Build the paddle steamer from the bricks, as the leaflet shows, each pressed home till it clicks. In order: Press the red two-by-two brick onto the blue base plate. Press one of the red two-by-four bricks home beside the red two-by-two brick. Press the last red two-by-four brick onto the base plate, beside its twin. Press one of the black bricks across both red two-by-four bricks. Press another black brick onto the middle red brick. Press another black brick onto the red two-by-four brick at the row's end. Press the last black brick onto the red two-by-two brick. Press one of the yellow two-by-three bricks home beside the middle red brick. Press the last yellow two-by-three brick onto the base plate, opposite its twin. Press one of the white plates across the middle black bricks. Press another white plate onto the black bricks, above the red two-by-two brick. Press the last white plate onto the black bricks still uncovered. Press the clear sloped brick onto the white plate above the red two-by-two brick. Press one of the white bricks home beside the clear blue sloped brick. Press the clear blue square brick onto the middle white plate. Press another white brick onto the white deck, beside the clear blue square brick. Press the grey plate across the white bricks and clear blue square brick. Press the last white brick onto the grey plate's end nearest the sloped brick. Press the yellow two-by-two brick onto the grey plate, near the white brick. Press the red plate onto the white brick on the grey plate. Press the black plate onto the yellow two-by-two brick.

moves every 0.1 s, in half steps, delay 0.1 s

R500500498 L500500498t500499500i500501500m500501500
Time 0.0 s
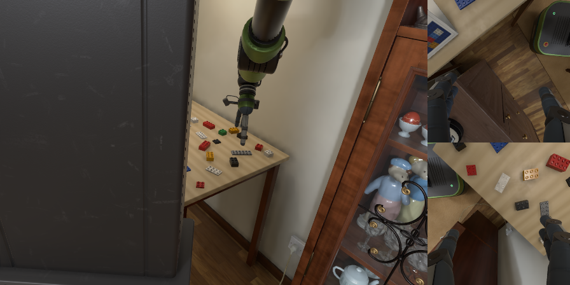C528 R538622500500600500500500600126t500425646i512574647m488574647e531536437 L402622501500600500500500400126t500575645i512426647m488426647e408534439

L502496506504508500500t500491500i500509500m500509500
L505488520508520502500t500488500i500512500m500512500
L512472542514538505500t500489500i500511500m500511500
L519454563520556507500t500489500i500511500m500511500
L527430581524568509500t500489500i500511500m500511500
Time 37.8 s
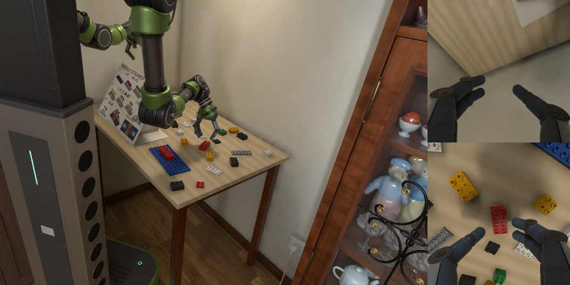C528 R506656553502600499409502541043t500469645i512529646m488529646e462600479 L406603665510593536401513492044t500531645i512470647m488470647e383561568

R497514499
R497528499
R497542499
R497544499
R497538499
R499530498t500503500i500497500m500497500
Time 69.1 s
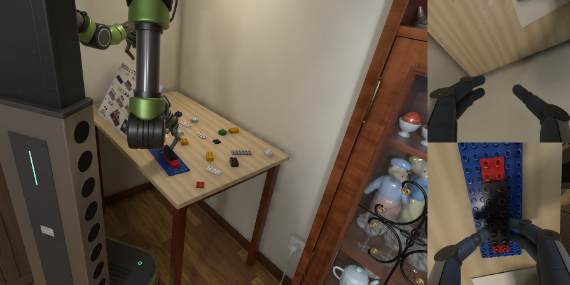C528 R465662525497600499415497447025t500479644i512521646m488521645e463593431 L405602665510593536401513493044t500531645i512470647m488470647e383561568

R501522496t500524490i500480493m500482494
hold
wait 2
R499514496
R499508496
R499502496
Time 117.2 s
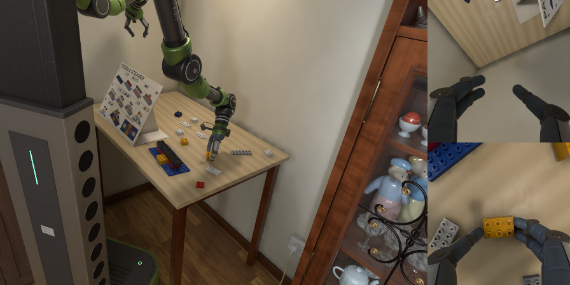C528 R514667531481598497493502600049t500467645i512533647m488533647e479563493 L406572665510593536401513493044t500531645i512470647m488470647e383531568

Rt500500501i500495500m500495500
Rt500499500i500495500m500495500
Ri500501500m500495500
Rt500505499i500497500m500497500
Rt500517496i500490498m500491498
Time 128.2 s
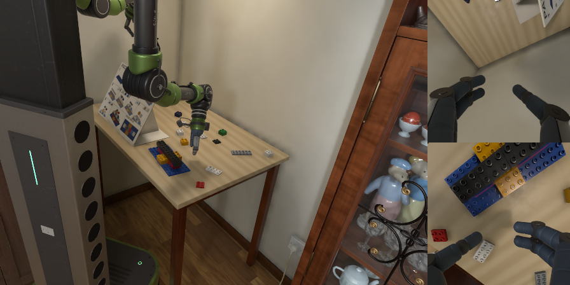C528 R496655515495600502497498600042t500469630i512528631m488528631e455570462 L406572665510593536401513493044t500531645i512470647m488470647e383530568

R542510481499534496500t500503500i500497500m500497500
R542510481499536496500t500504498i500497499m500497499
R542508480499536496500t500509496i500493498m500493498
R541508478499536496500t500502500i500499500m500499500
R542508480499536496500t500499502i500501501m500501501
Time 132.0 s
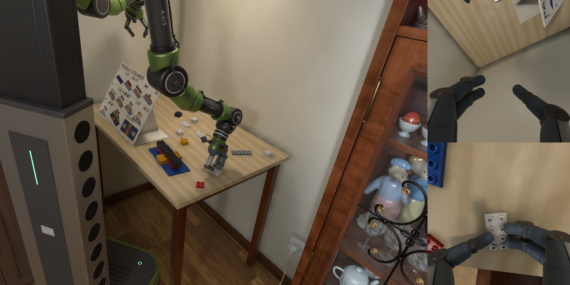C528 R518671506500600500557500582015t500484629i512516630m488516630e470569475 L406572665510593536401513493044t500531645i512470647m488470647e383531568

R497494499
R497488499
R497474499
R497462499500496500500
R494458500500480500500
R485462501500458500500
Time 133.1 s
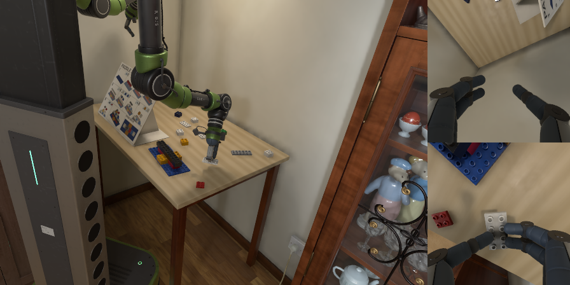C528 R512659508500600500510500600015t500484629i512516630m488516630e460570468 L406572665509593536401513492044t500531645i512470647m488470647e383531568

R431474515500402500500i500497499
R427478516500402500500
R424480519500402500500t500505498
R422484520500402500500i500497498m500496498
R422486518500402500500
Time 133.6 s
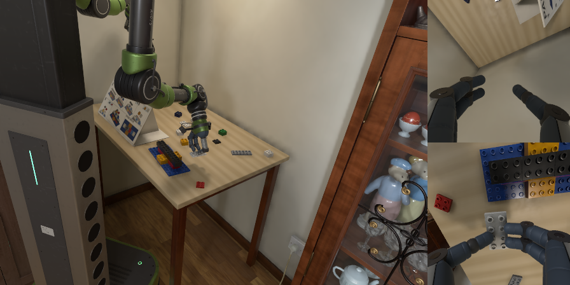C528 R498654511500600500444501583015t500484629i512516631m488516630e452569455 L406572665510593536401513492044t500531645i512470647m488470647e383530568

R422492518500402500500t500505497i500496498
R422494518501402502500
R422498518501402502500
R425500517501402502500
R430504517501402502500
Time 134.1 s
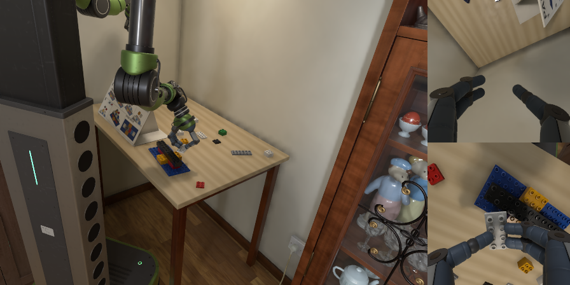C528 R482653516500600499404501528015t500484629i512516630m488516630e454566442 L406572665510593536401513492044t500531645i512470647m488470647e383530568

R436506516501404502500
R443508513503408501500
R451510510503414501500
R463510508502430499500
R474508505500448500500
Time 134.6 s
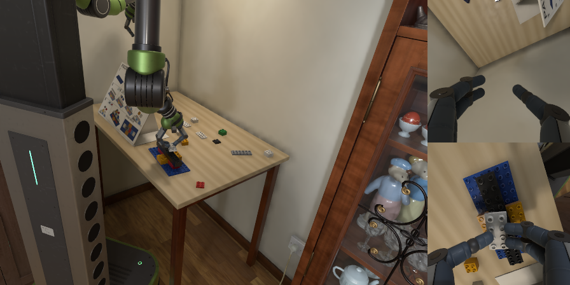C528 R470655519500600499407500464015t500484629i512516630m488516630e461564435 L406572665510593536401513492044t500531645i512470647m488470647e383530568

R486504503500470500500
hold
hold
hold
hold
R499506496503498501500
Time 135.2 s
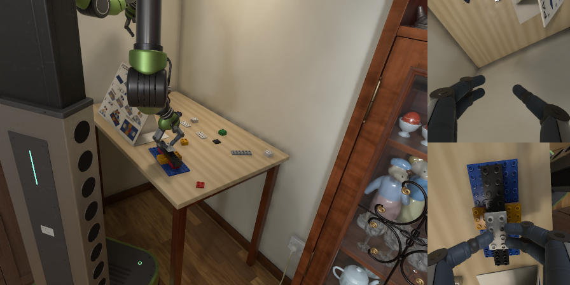C528 R468656520501600499415500448015t500484629i512516630m488516630e463563433 L406572665510593536401513492044t500531645i512470647m488470647e383530568

R501512496503496501500
R501516496503496501500
R499514498
R499510498
R499508498
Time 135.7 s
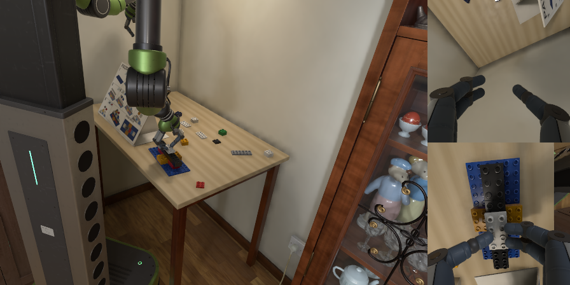C528 R468658519500600501415500447015t500484629i512516630m488516630e462563433 L406572665510593536401513493044t500531645i512470647m488470647e383530568

hold
hold
hold
R499506498
R499512498
R499516498
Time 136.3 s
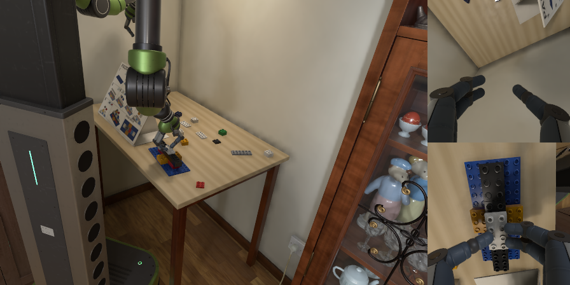C528 R468659519500600501416500446015t500484629i512516630m488516630e462563433 L406572665510593536401513492044t500531645i512470647m488470647e383530568

R499522496
R499526496
R499528496
R499526496
R499526496
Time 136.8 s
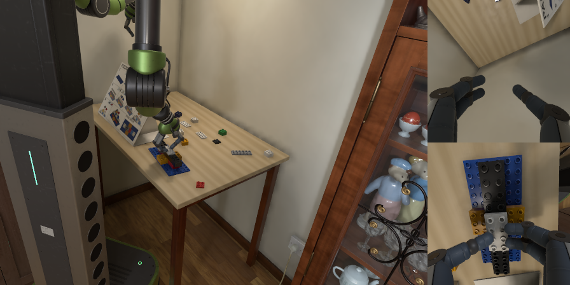C528 R468660519500600501416501446015t500484627i512516629m488516629e462564434 L405572665510593536401513493044t500531645i512470647m488470647e383530568

hold
hold
hold
R499516496
R499508496
R499500496
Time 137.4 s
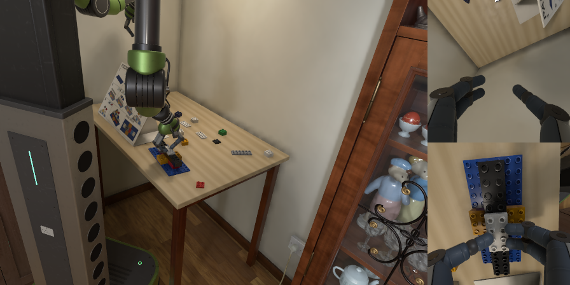C528 R468660519500600501416501446015t500484626i512517629m488516629e462564434 L405572665510593536401513493044t500531645i512470647m488470647e383530568

R497494499t500504500i500497500m500496500
R497494499t500501499i500499499m500499499
R497494499t500499499i500501499m500501499
Rt500498499i500503499m500503499
Rt500498499
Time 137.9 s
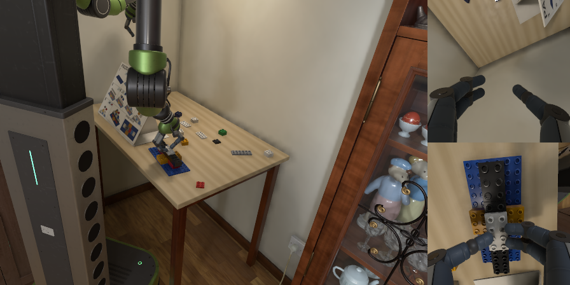C528 R468660519500600501416500446016t500484627i512516629m488516629e462564433 L406572665510593536401513492044t500531645i512470647m488470647e383530568

Rt500498500
Rt500497502i500502501m500502501
Rt500497502m500502501
R499500498t500497502i500502501
hold
Ri500501501
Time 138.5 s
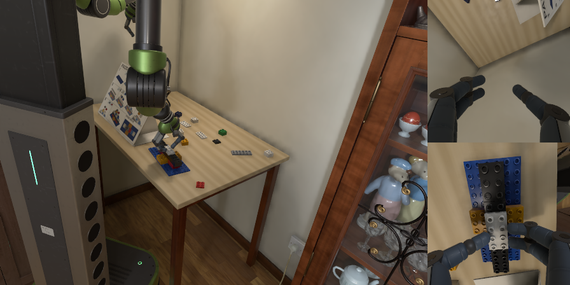C528 R468659519500600501416500446025t500479629i512521630m488520630e462564433 L406572665510593536401513492044t500531645i512470647m488470647e383530568

Rt500499501
hold
R499496498
R499492498
R499482498
R499468498
R502458512t500492500i500508500m500509501
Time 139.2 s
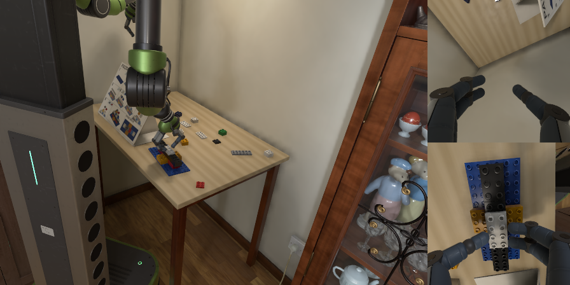C528 R468658519500600501416500447026t500478630i512521631m488520630e462563433 L406572665510593536401513492044t500531645i512470647m488470647e383530568

R508454537500504500500t500491500i500509500m500510501
R517452570500508500500
R525446599500510500500m500504500
R530442619500510500500
R533440628500508500500
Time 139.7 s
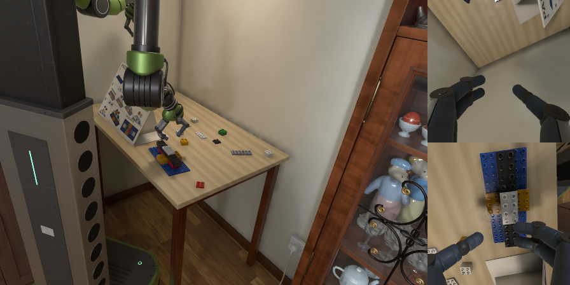C528 R471648530500600501413500450043t500469630i512530631m488530631e460565437 L406572665510593536401513492044t500531645i512470647m488470647e383530568

R534442630500508500500
R534444630500508500500
R534446630500508500500
R534446632500506500500
R535448634500506500500
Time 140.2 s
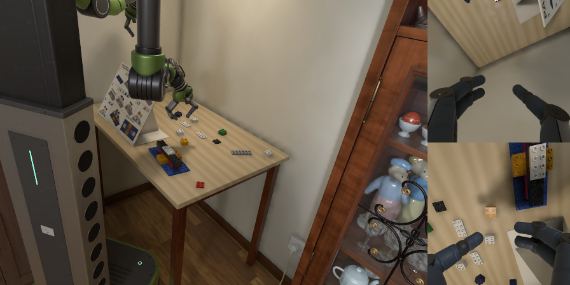C528 R478637557499600501411500455044t500469630i512530631m488530631e458570460 L406572665510593536401513493044t500531645i512470647m488470647e383530568

R535452636500506500500
R535454636500508500500
R535458636500508500500
R534464632500508500500
R533472628503510501500
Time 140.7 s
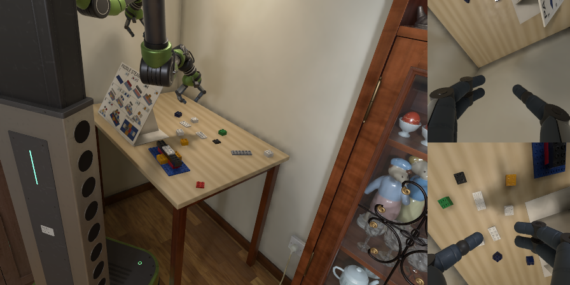C528 R485628585499600500409499459044t500469630i512530631m488530631e460567489 L406572665510593536401513493044t500531645i512470647m488470647e383531568

R529482611503508501500
R523492585502508499500
R514498554
R507500527
hold
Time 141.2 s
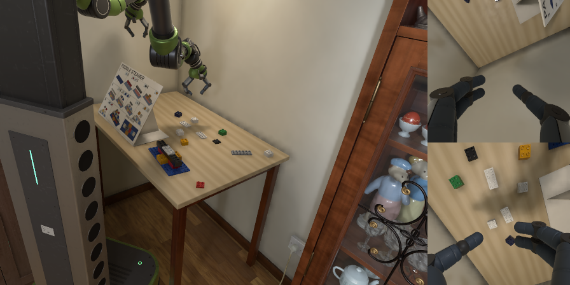C528 R490626604499600500407499464044t500469630i512530631m488530631e464558511 L406572665510593536401513493044t500531645i512470647m488470647e383531568

hold
hold
hold
R499500498
R499508498e503504508 L499508498e502502506
R499524498e503520508 L499524498e501518504
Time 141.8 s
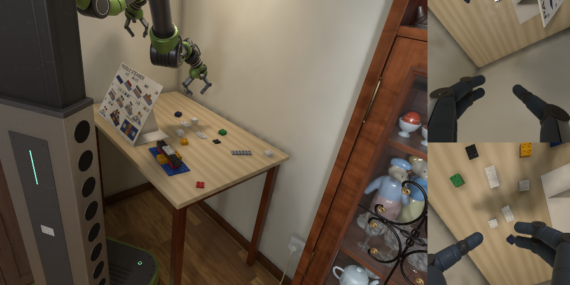C528 R490626605499600501407499464044t500469630i512530631m488530631e464557513 L406572665510593536401513492044t500531645i512470647m488470647e383531568

R499542498e503536508 L499544496e501536504
R499558498e503546508 L499558496e501546504
R499560498e503550508 L499560498e501550504
R499560498e503552508 L499558498e501550504
R499556498e502552506 L499556498e501550504
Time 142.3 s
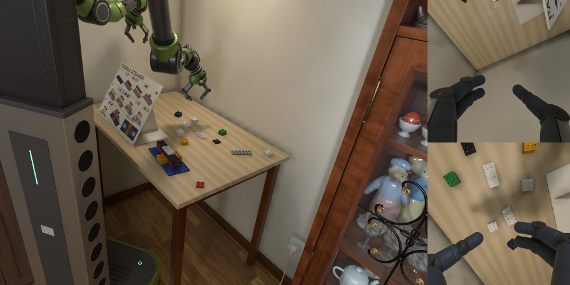C528 R490635605499600501407499464044t500469630i512530631m488530631e464564513 L406580665510593536401513492044t500531645i512470647m488470647e383538568

R499552498e502552506 L499552496e501550504
R499540496e501554504 L499540496e502548506
hold
hold
R499500498
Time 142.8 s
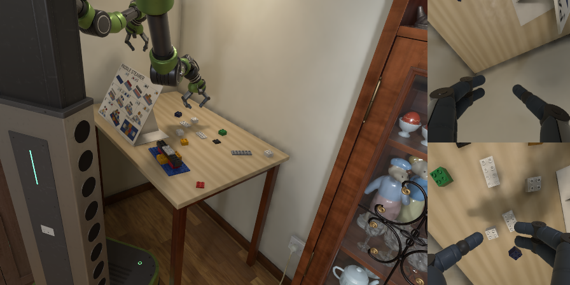C528 R490645605499600501407499464044t500469630i512530631m488530631e464576513 L406590665510593536401513493044t500531645i512470647m488470647e383549568

hold
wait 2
R497500499500498500500t500501500i500499500m500499500
R487508504500488500500t500505500i500495500m500495500
R473522509500474500500
R455552515500462500500t500505500i500495500m500495500
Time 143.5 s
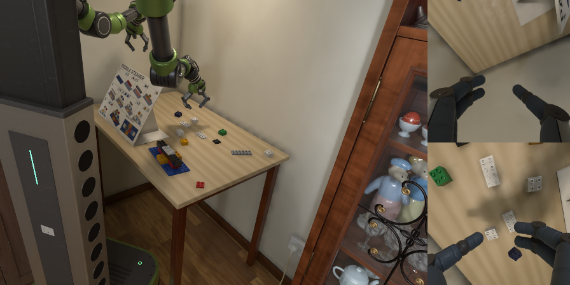C528 R490645605499600501407499463042t500470630i512529631m488529631e464576513 L406591665510593536401513492044t500531645i512470647m488470647e383549568

R442576522500454500500t500501500i500499500m500499500
R443578519499456498500t500503498i500498499m500497499
R455562515501464497500t500501500i500499500m500499500
R473538507502476499500t500504499i500497499m500497499
R486516503t500505498i500496499m500497499
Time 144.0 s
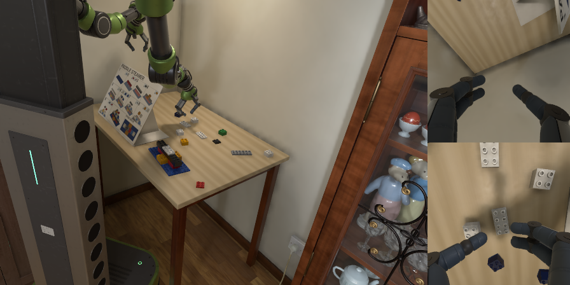C528 R480658609500600499421499439032t500475629i512524630m488524630e461574516 L406591665510593536401513492044t500531645i512470647m488470647e383549568

Rt500501500i500499500m500499500 L499498496
Rt500499501
hold
hold
hold
hold
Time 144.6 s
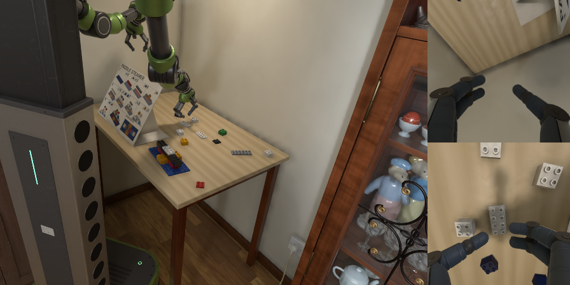C528 R478660610499600500424500434029t500477629i512523630m488522630e461574517 L405591665510593536401513492044t500531645i512470647m488470647e383549568

R501498496
hold
hold
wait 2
R501512497t500501500
R501528496499500498500t500503499i500498500m500498500
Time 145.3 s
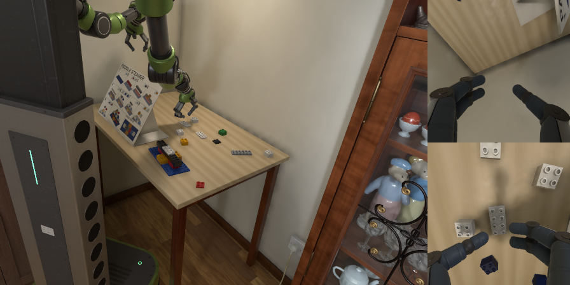C528 R478660610499600500424500435029t500477629i512523630m488522630e461574517 L405591665510593536401513492044t500531645i512470647m488470647e383549568

R501540496t500503500i500497500m500497500
R499542496t500501500i500499500m500499500
R499536496t500503499i500498500m500498500
R499530496t500501500i500500501m500500501
R499520496t500502499i500498500m500498500
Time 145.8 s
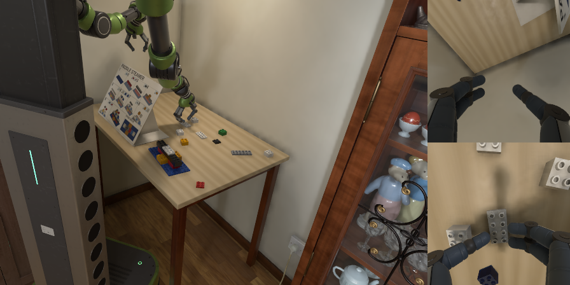C528 R479668610500600500424500435024t500479629i512521630m488520630e461571521 L405591665510593536401513492044t500531645i512470647m488470647e383549568

Rt500500501i500498500m500498500
Rt500501500i500499499
Rt500499501i500500501m500499500
R501498497t500500501i500499500
Rt500504500i500496500m500496500
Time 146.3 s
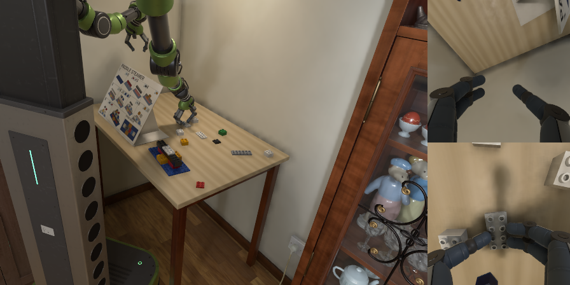C528 R478671609500600500424500434021t500481629i512519631m488518630e461569524 L405591665510593536401513492044t500531645i512470647m488470647e383549568

Rt500505500i500495500m500495500
Rt500505500i500495500m500495500
Rt500505500i500495500m500495500
R498498494t500501499i500499499m500499499
Rt500504497i500498498m500497498
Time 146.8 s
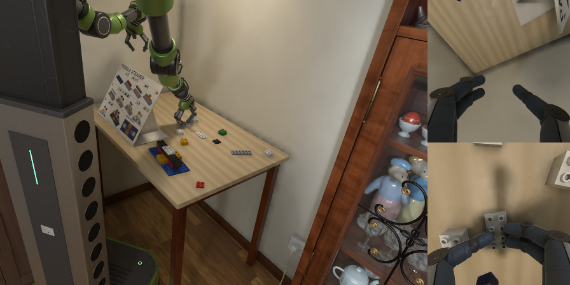C528 R479670610500600500424500435015t500484631i512515631m488515632e461569524 L405591665510593536401513492044t500531645i512470647m488470647e383549568

Rt500506496i500496497m500496497
Rt500506496
Rt500504498i500497499m500497499
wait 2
R501492496
R501486496
R501472497
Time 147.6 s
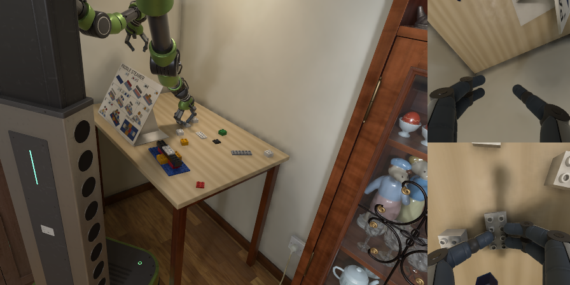C528 R478671609500600500424500435015t500484630i512516631m488515631e461569524 L405591665510593536401513492044t500531645i512470647m488470647e383549568

R503458495
R520454478500502500500
R538456457500504500500
R557456426500506500500
R561454399500506500500
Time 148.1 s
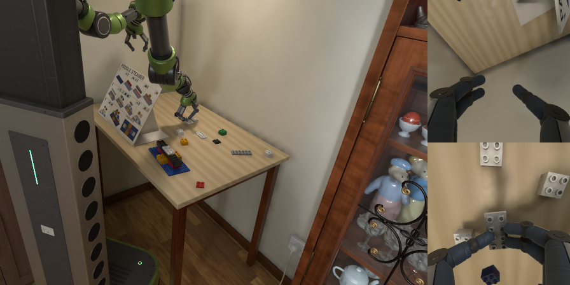C528 R482663606500600500424500436015t500484630i512515631m488515631e462575515 L405591665510593536401513493044t500531645i512470647m488470647e383549568

R552456375500506500500t500505497i500497498m500496498
R535460361500506500500t500506497i500496498
R514466354500508500500
R498472351m500495498
R480478353497508499500
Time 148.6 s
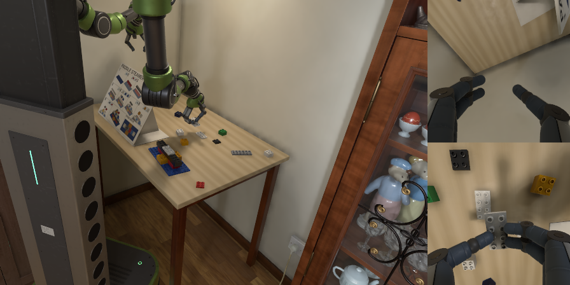C528 R490655581500600500421500439015t500484629i512516631m488515631e462586488 L406591665510593536401513492044t500531645i512470647m488470647e383549568

R465484353497508499500
R450490359
R437494363500506500500
R421500373500506500500
R410504383500508500500
